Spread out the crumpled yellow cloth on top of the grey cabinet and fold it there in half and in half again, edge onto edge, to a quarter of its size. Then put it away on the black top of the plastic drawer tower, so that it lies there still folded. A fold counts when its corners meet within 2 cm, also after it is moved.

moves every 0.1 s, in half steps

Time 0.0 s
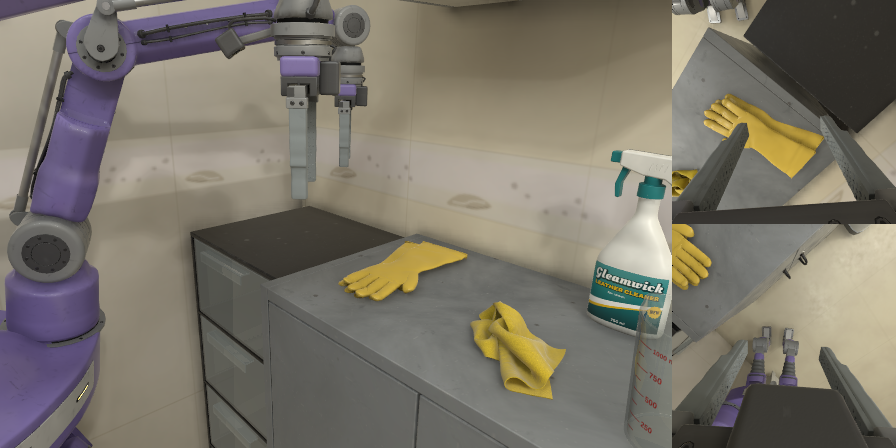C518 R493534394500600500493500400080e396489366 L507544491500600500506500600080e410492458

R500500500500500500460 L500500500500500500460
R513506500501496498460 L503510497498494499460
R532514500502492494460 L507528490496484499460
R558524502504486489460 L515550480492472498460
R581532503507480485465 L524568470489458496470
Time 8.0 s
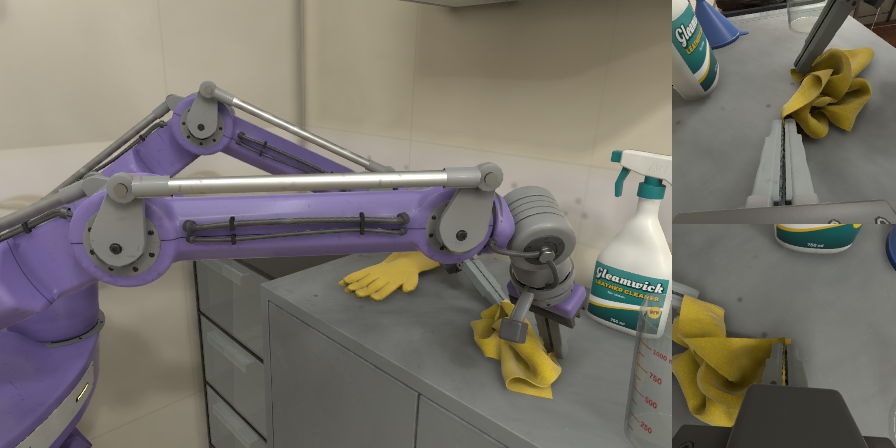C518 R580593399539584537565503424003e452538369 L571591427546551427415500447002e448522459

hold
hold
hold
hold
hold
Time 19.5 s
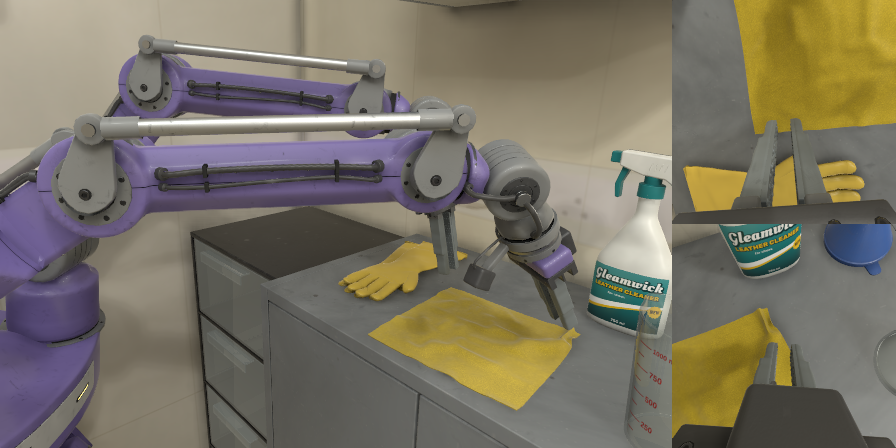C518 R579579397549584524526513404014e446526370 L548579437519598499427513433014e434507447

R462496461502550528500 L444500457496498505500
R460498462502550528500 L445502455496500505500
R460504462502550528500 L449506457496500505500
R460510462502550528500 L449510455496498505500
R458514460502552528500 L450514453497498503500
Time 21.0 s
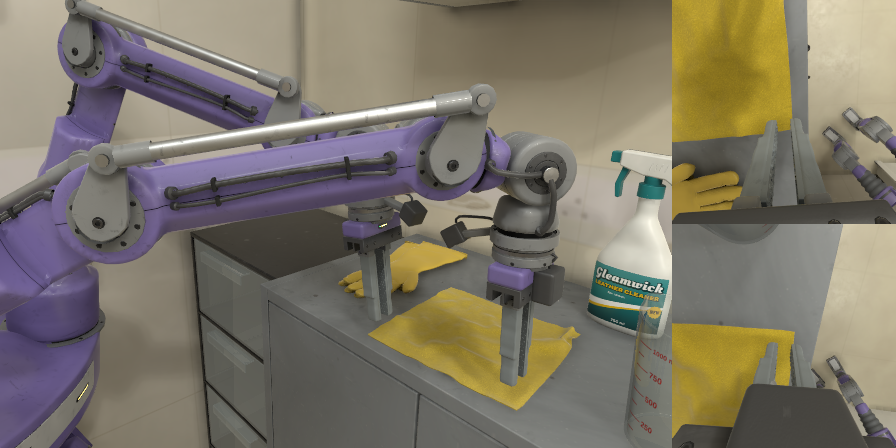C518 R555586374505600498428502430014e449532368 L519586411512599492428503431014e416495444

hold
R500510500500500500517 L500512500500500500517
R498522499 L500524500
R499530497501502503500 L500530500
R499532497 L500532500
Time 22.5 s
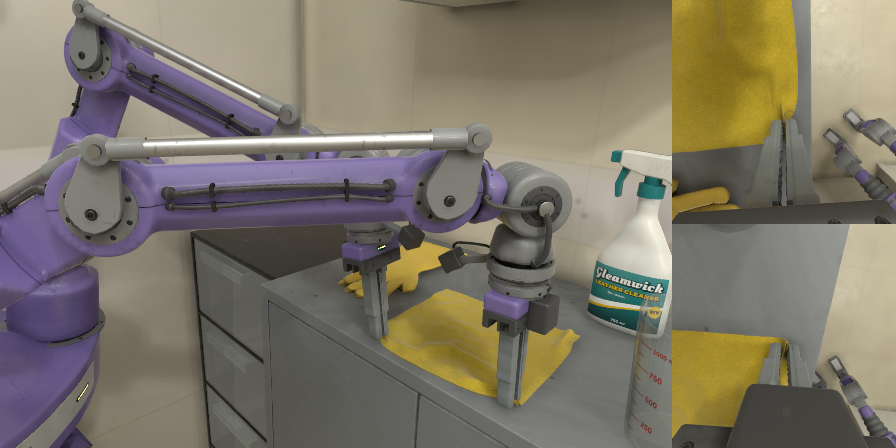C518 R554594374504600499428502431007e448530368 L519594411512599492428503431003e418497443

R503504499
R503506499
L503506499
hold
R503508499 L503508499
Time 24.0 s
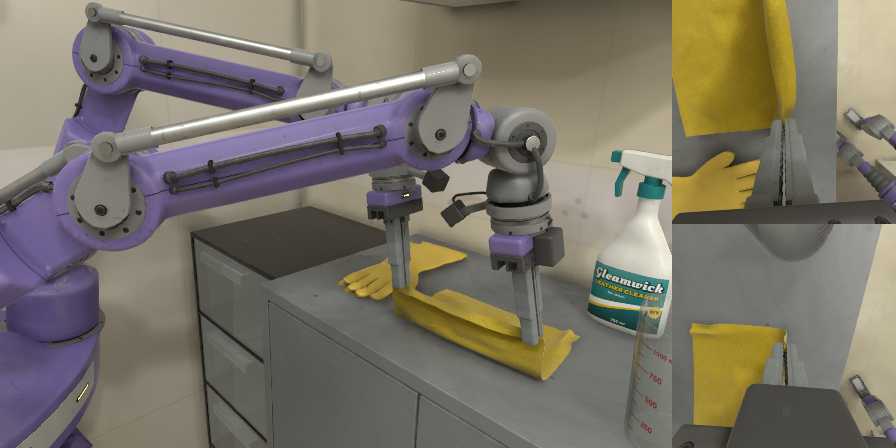C518 R563578383522597499430515430003e448530371 L528578420511599489427500431002e420497446

R558474562502500467500 L558476562494500498500
R560492563502500467500 L559492565494500498500
R562508564501500469500 L559508565494500498500
R557528558500500473500 L555528559494500498500
R549544551501500477500 L547544550496500501500
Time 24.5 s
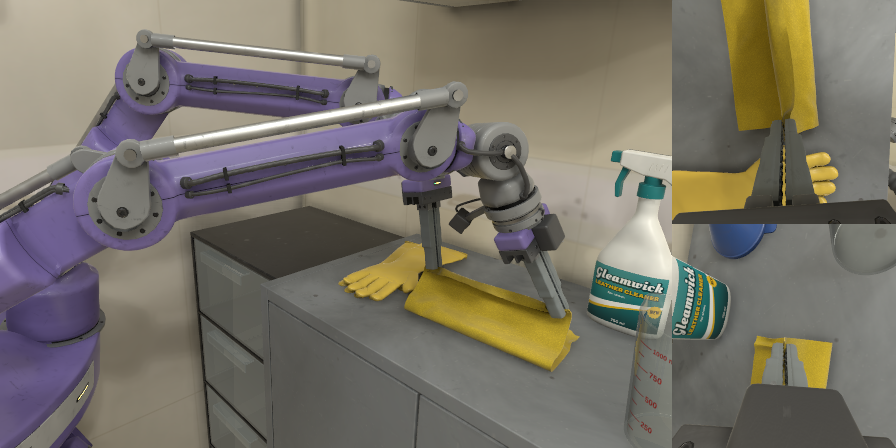C518 R580579401550586500438536431003e448532378 L544579438512598483427497431002e432505450

R535548536501500484500 L533550536498500499500
R521548521499500489500 L520548523498500499500
R511540512500500494500 L511540512
R506528508501500496500 L506528508
R503514505 L503514505
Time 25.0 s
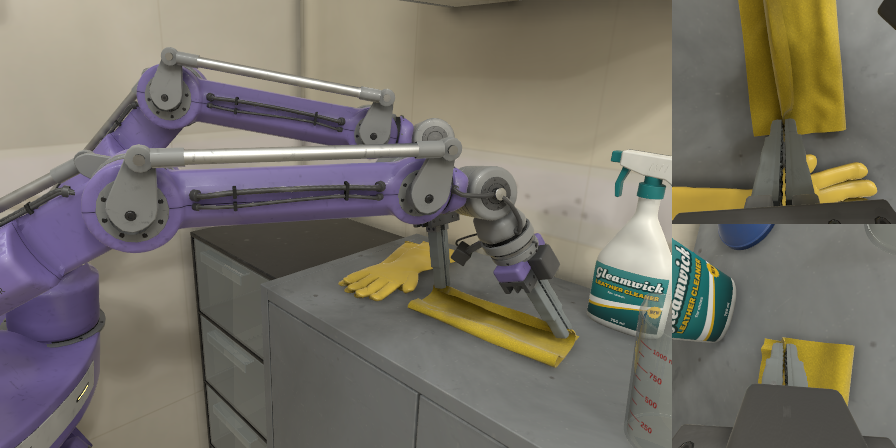C518 R585589406557582500441541431003e448534380 L549589443512598481427496431002e438510452

hold
L500500500
hold
hold
L505500506
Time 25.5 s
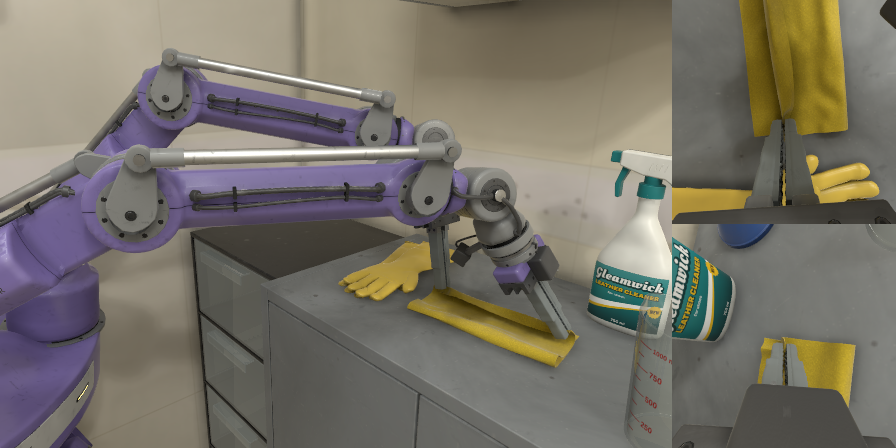C518 R585589406557582500441541431003e448534380 L549589443512598482427496431002e439511452

L510500509
hold
hold
hold
L505502506
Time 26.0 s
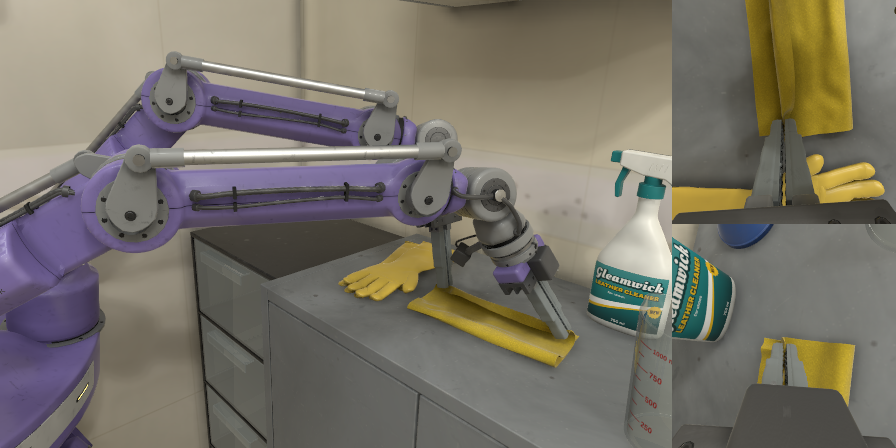C518 R585589406557582500441541431003e448534380 L550589444512598482427496431002e440512453

L512504510
L510504509
hold
hold
hold
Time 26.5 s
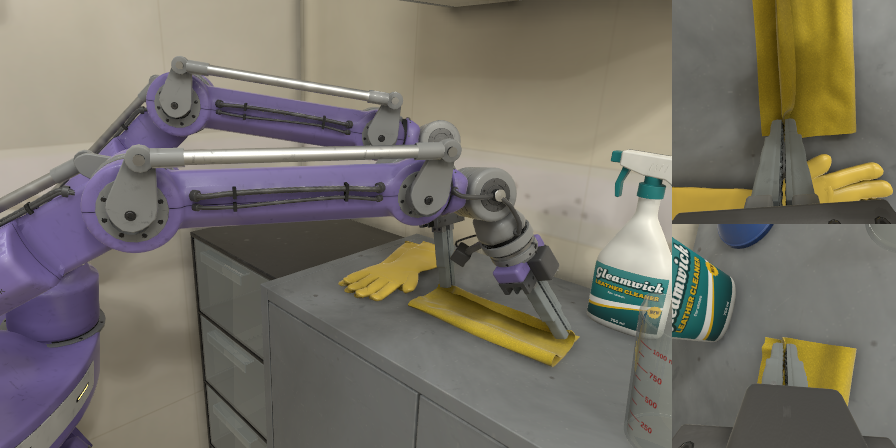C518 R585589406557582500441541431003e448534380 L552590446512598482427496431002e441513453

R500502500500500500512 L500500500500500500512
hold
hold
hold
hold
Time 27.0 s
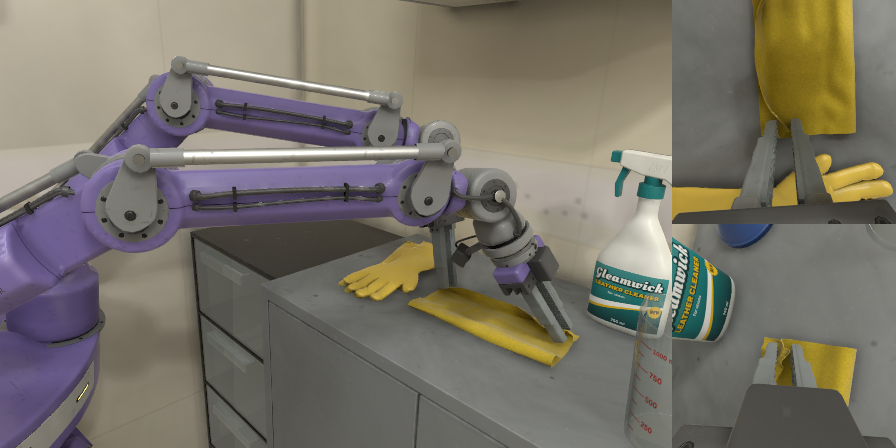C518 R585589406557582500441541431015e448534380 L552590446512598482427496431014e441513453

hold
R515502513501500496500 L512502510
R526500523501500492500 L522498522
R522470522499496489500 L522468524
R513440512500490487500 L508436521
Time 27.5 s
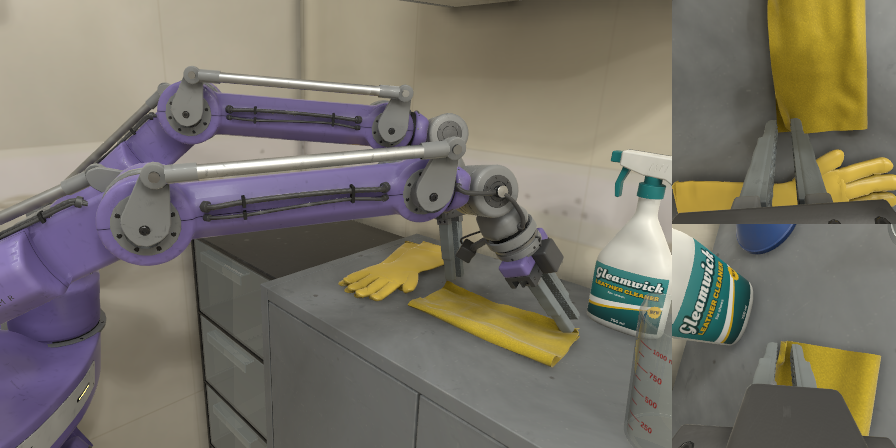C518 R589585410562579502445545430015e450538382 L556585450512598481427496431014e444516454

R502446501493474487500 L486436525
R498472493485460489500 L473454533502500501500
R498492493480452491500 L469470538504500501500
R497500495480450491500 L468476540504500501500
R497502495480450491500 L466476540504500501500
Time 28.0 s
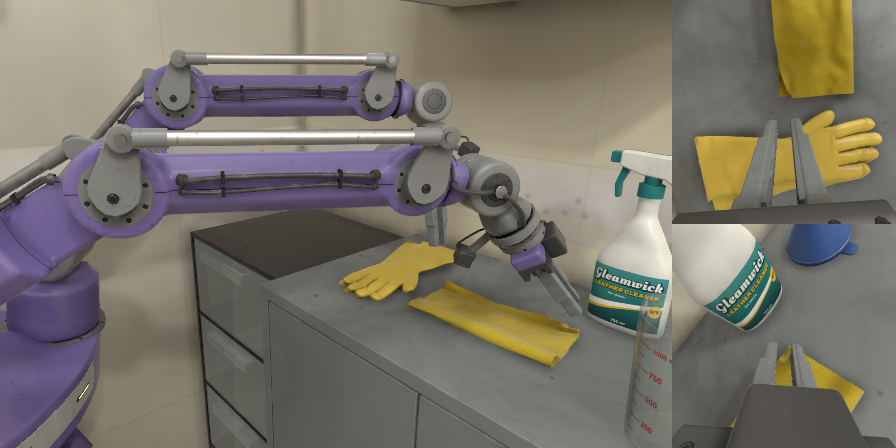C518 R588580408565574515481536409015e446529378 L548574459511598484427497431014e439511457

R495500494480448491500 L465478539504500501500
R495502494479448493500 L466482540504500501500
R498504493479450493500 L468484540
R497506495480450491500 L468488540503500503500
R495508494480450491500 L466490540
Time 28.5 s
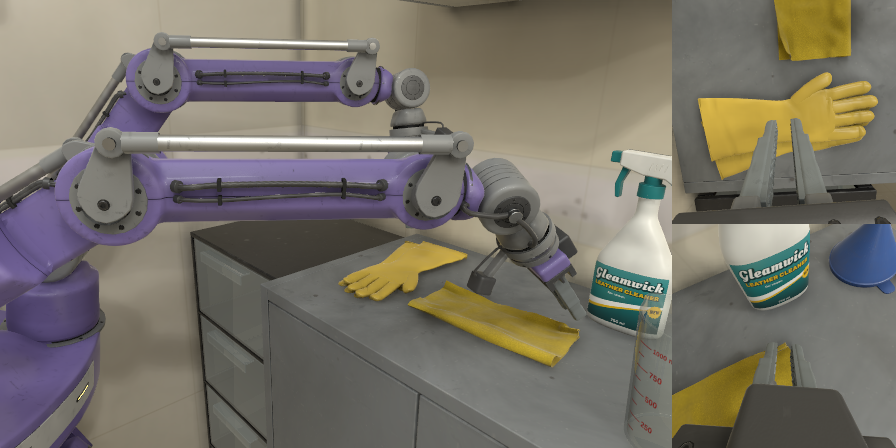C518 R587581407560574529523519405015e447529373 L540570469510599486427498431014e431505459

R497508495480450491500 L469492538504498501500
R497508495481454494500 L471492537
R497506495483462495500 L475494532504500501500
R497504497487468494500 L480496525
R497504497491476495500 L486498517
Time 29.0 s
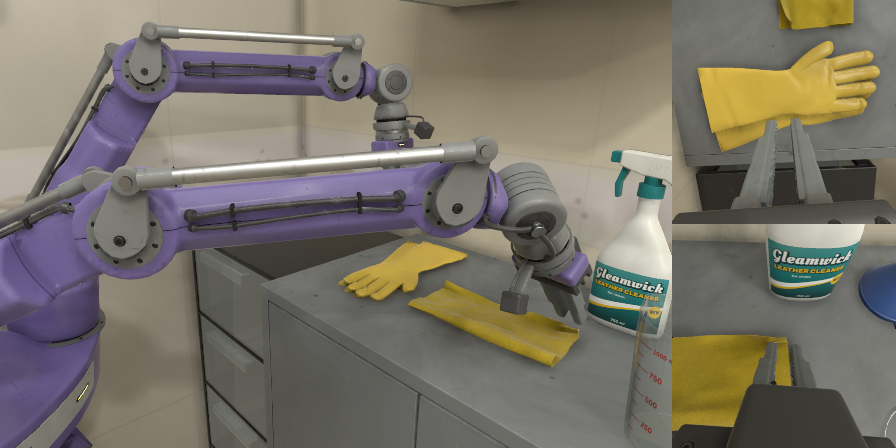C518 R587582406551576540561501421015e451537371 L532568479510599489428499431014e426501460

R499504497492484498500 L490498512
L496498507
hold
L500500500
hold
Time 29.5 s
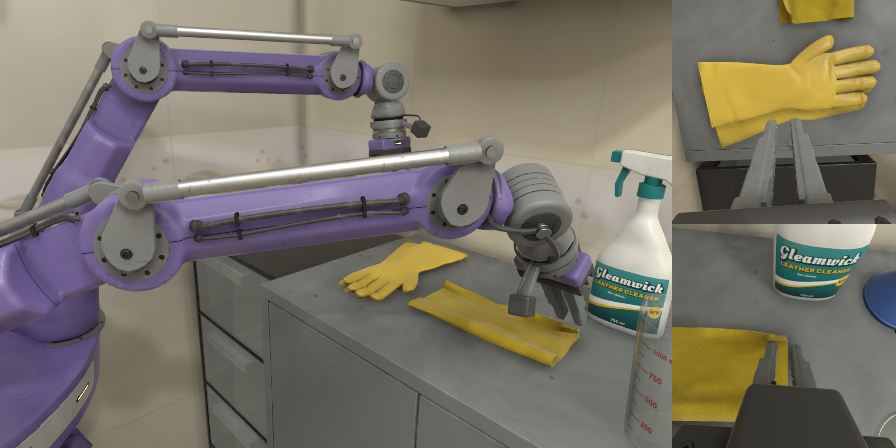C518 R586583406549577540564499424015e453540371 L531568480509599489428499431014e425500460

R500500500500500500492 L501502496502500501492
R500502500 L507508483503500503500
R500504500501502498500 L516516469503500503500
R502508501501504498500 L526524452505500504500
R499508502503504499500 L532530439506502506500
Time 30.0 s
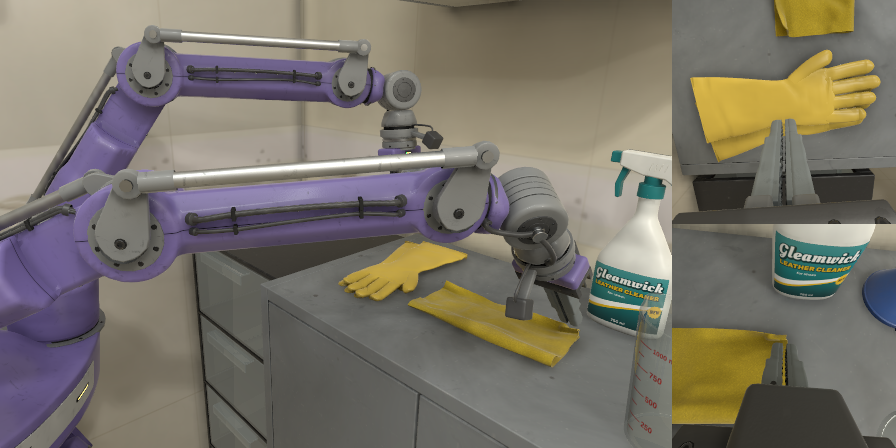C518 R586584406551576540563498422003e452538371 L535572472507600493428500431003e428502459

R499510502503504499500 L534532433506502506500
R500510500501506498500 L534534433506502506500
R499508502501506498500 L534534433506500506500
R501508503501504498500 L533532437506500506500
R503512503501504498500 L529534442505502504500
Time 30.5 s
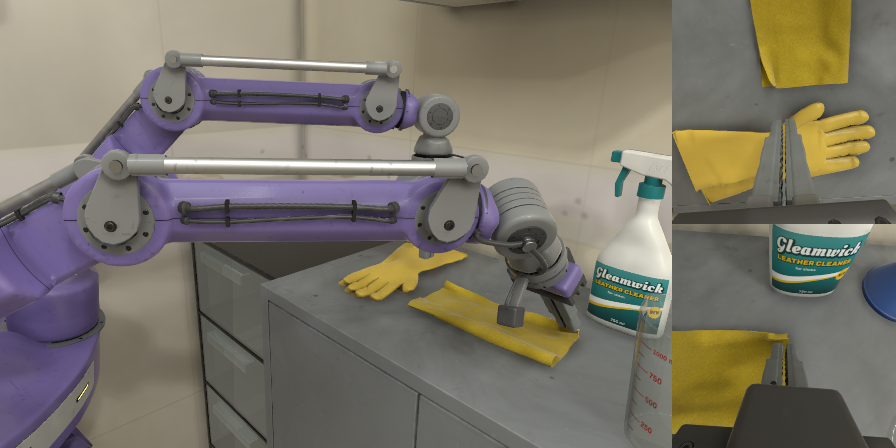C518 R587586406554575538560498420003e450534371 L544581454500600499427499432003e439511453

R505516504503506499500 L525536447504502501500
R504518508503506499500 L520538456502500501500
R505518510501504498500 L517538466
R512514514 L521530488
R518512516 L527520508
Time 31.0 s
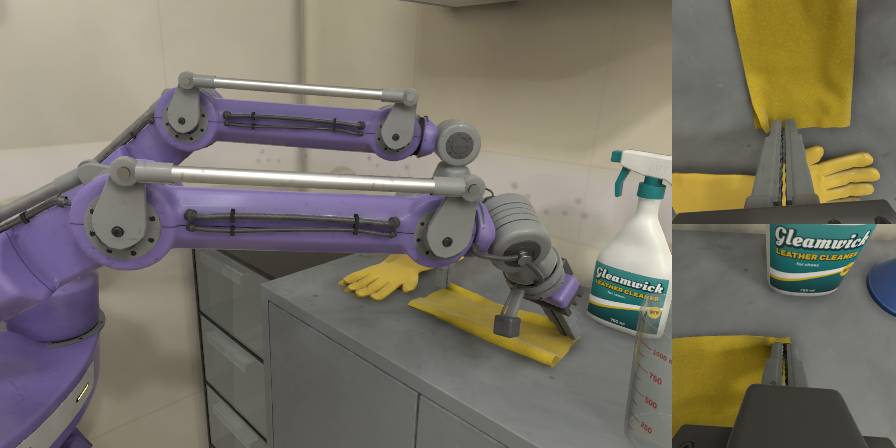C518 R589591409556574537557498418003e450535372 L550590446500600500427500432003e446518449

R518510516 L526518517
R517508514 L520516517
R512506510 L513514512
R506506506 L508512507
L505508504
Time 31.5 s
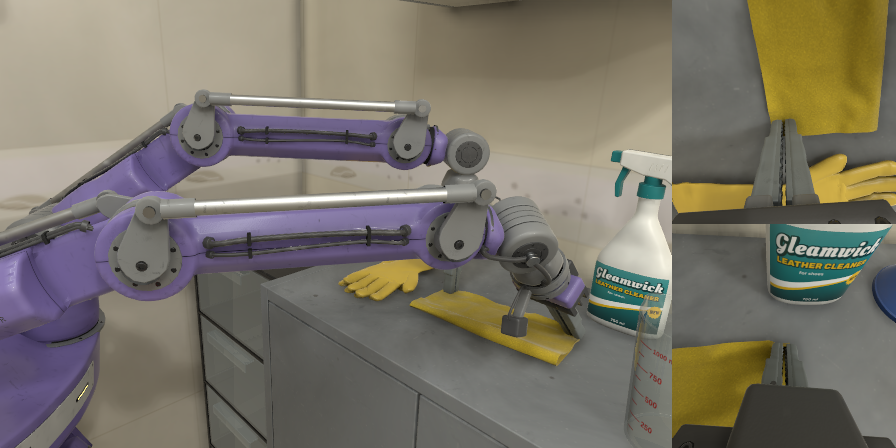C518 R592592412556574537557498418003e454545374 L554594449500600500427500432003e451525450

hold
hold
hold
R497492497500500500531 L501486503
R490478491 L500466506
